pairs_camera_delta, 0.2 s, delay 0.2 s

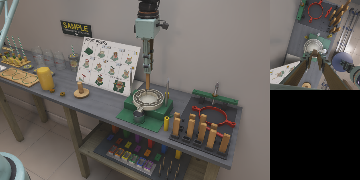R 64 -110 1009, 3 83 55, -31 53 -78, 23. Camera 737, -2 -83 -56

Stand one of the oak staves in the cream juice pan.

position x=-44 y=+15 z=+57 rotation rx=+0.7 ry=+8.0 rz=+6.6 grip=-4
